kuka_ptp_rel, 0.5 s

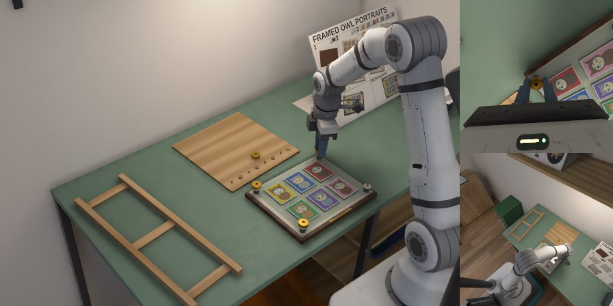R joints 15 26 111 0 43 104, 533 -123 52, 0 0 -100, -88 48 0, 25. Torso joints 508. Base. Camera -319 810 1032, 63 -46 -63, -58 -81 0

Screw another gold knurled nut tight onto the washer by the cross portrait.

PTP_REL {A1 -0.03, A2 0.07, A3 -0.09, A4 -0.08, A5 0.10, A6 32.58}
GRIP(39.7)
